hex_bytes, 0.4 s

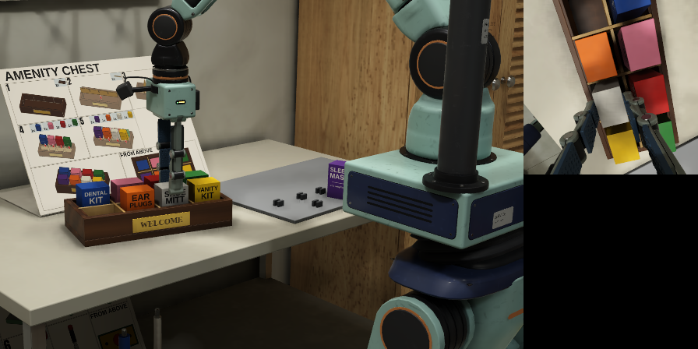R -157 434 1540, 0 100 1, -46 -1 89, 36. Base. Camera 1389, 1 26 96, 100 -2 0

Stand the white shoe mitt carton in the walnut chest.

8007FB7FF8068058019FA800800800
